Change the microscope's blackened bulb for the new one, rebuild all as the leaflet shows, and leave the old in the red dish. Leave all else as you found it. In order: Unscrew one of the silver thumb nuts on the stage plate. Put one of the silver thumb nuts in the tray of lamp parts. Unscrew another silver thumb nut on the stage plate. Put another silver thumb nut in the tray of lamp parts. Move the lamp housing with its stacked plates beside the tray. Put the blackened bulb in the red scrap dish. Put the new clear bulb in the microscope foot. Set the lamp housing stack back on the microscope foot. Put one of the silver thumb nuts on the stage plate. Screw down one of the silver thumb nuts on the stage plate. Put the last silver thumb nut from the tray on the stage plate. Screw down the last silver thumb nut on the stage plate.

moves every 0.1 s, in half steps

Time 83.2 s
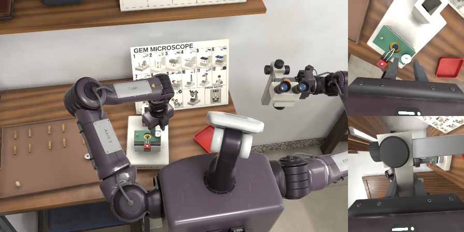C553 R604766481400500498500600500029e664753400 L501816460500600500580500560034e450710414

L498532497
L498526497
L498516494
hold
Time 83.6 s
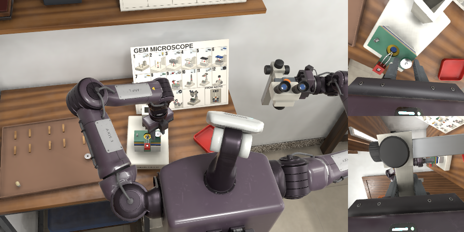C553 R603766481400500498500600500029e664753400 L501821460500600500581500559034e451713416

hold
hold
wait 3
L496498498
hold
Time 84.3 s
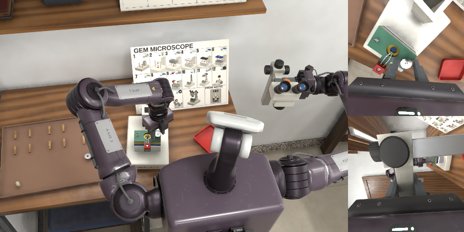C553 R604766481400500498500600500029e664753400 L500821460500600500581500559034e451713416

hold
hold
L496498495500490500466
L496498495500474500500
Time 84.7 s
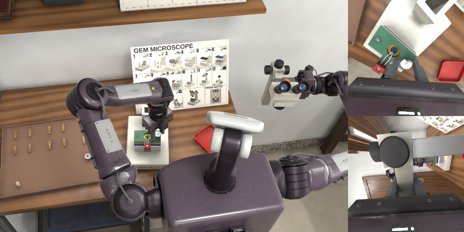C553 R604766481400500498500600500029e664753400 L500821460500600500577500563034e451714416

L498498494500438500500e499514506
L498500494500402500500
L498500497502386499500
L496498495500384500500
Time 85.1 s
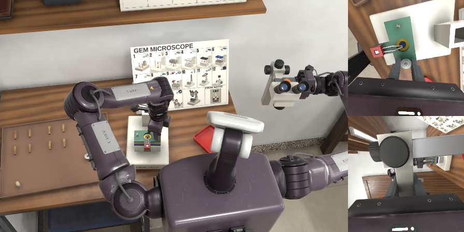C553 R604766481400500498500600500029e664753400 L501821460500600500515500599023e448718417

L496498495500384500500
L496498495500382500500e498524507
L496498495500382500500
L496498495501384502500
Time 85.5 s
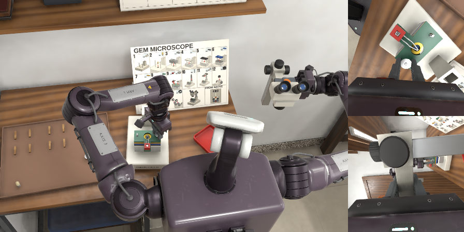C553 R604766481400500498500600500029e664753400 L501821460500600500433500574023e445724417

L496498495500384500500e505512506
L496498495500382500500e507504505
L496498495500382500500e507504505
L496498495500382500500e509500505
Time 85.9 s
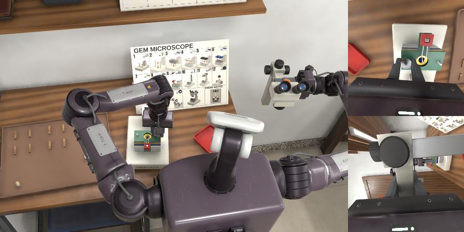C553 R604766481400500498500600500029e664753400 L501821460500600500400500504023e445726417

L496498495500384500500e509500505
L496498495500384500500e509500505
L496498495500382500500e509500505
L496498495500382500500e509500505
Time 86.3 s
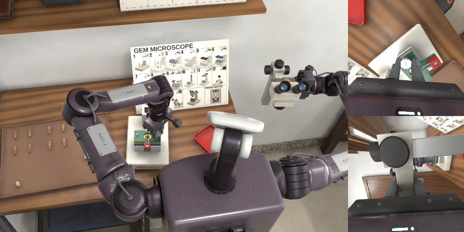C553 R604766481400500498500600500029e664753400 L501821460500600500434500425023e445725417

L496498495500384500500
L496498495500384500500e507504505
L496498495500382500500e509498505
L496498495500382500500e512494506
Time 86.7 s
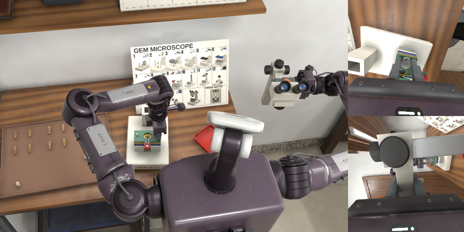C553 R604766481400500498500600500029e664753400 L501821460500600500528500404023e445726417

L496498495500384500500
L496498495500384500500e509502505
L496498495500382500500e509500505
L496498495500382500500e509500505
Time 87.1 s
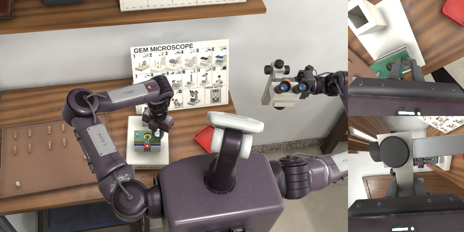C553 R604766481400500498500600500029e664753400 L501821460500600500592500462023e445726417

L496498495500384500500e507502505
L496498495500392500500
L496498495500432500500
L496498495500476500500
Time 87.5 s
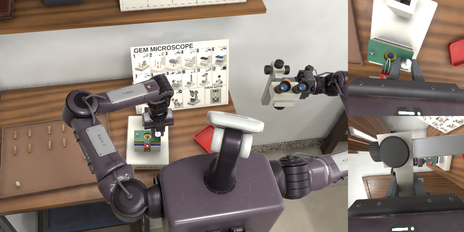C553 R604766481400500498500600500029e664753400 L501821460500600500597500524023e444728417

hold
hold
L496498495500512500514
L496498495500528500510e511490504
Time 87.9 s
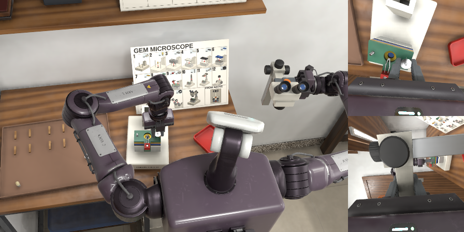C553 R604766481400500498500600500029e664753400 L501821460500600500598500518023e444728417

L496498495500564500500
L496498495500600500500e515478503
L496498495500616500500
L498498497500618500500e521474504
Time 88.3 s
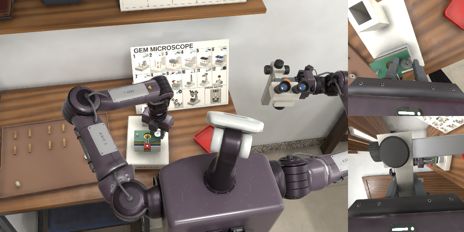C553 R603766481400500498500600500029e664753400 L500821460500600500585500447033e446723417

L498498494500616500500
L499498496500616500500e520476502
L498498497500616500500
L498498497500616500500e524470501
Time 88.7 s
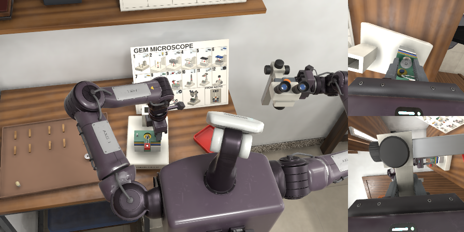C553 R604766481400500498500600500029e664753400 L500821460500600500513500401033e449717417

L498498494500618500500
L496498495502618499500e514488502
L496498495500616500500
L498498497500616500500e508502504
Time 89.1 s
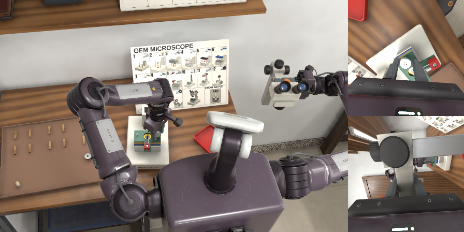C553 R603766481400500498500600500029e664753400 L500821460499600500430499428033e452713416

L498498497500618500500e501508504
L496498495500616500500
L498496497502616499500e505502503
L498498494499616498500
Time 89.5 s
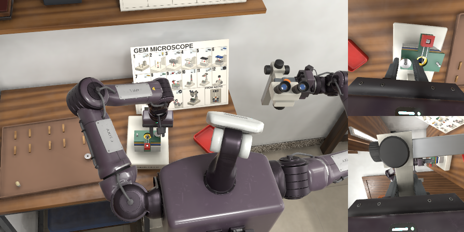C553 R604766481400500498500600500029e664753400 L500821460500600500400500509033e452713416

L498500494500616500500e504506505
L498498497502618499500e504506505
L496498495500618500500e504504505
L498498497500616500500e502508506
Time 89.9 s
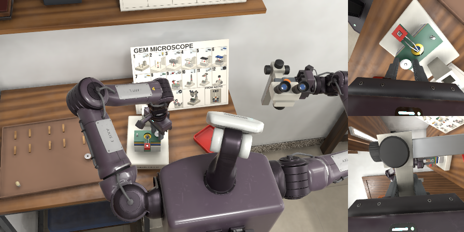C553 R603766481400500498500600500029e664753400 L500821460500600500445500583033e452713416

L498498497500616500500
L496498495500618500500e507502505
L498496494500618500500e504506505
L499498496499616498500e507504505
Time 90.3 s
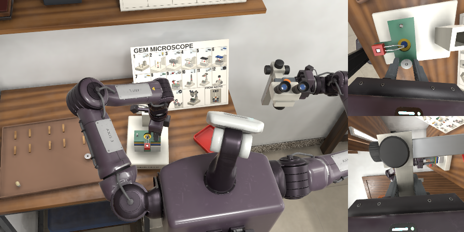C553 R604766481400500498500600500029e664753400 L500821460500600500531500595033e451713416

L498498497500616500500
L496498495500608500500
L498498494500568500500
L498498497502524499500
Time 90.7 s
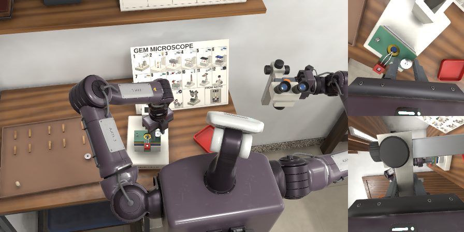C553 R604766481400500498500600500029e664753400 L500821460500600500581500559033e454709416

hold
hold
L498498497500488500467
L499498496500472500500
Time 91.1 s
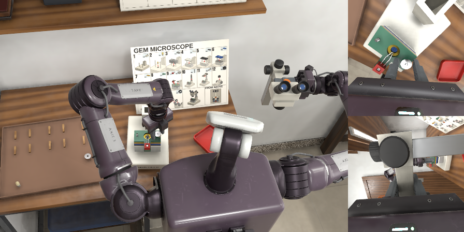C553 R603766481400500498500600500029e664753400 L500821460500600500577500563033e454710416

L498498494500436500500
L496498495500402500500
L496498495500388500500
L496498495500384500500
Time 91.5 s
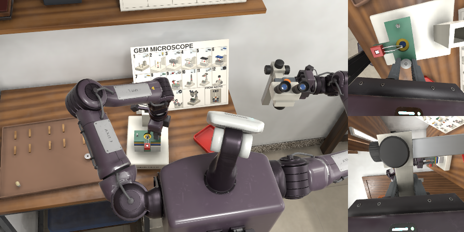C553 R604766481400500498500600500029e664753400 L500821460500600500515500599024e450715416

L496498495500382500500
L496498495500382500500e492526506
L496498495500384500500
L496498495500384500500
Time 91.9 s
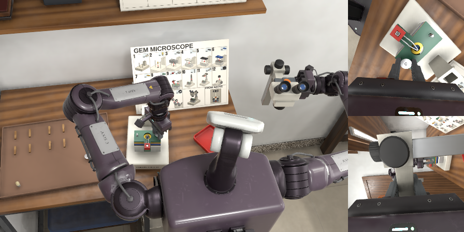C553 R604766481400500498500600500029e664753400 L501821460500600500432500574024e447721417

L496498495500384500500
L496498495500382500500
L496498495501382502500e507504505
L496498495501384502500
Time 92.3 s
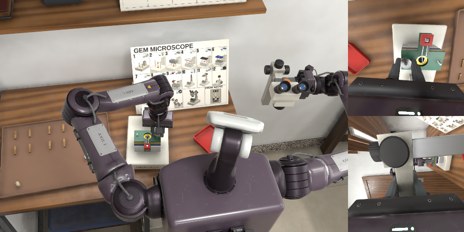C553 R604766481400500498500600500029e664753400 L501821460500600500400500504024e445725417

L496498495500384500500e507504505
L495498497500382500500e509498505
L495498497500384500500e508496504
L495500497501384502500e509498505
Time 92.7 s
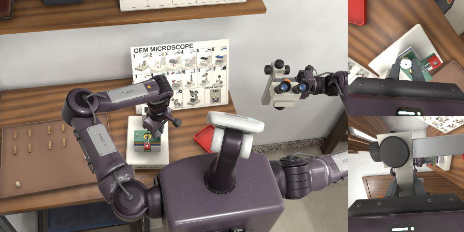C553 R604766481400500498500600500029e664753400 L500821460500600500442500418023e444726417

L496500495501384502500e509498505
L496498495500382500500e509498505
L496498495500382500500
L496498495500384500500e509502505
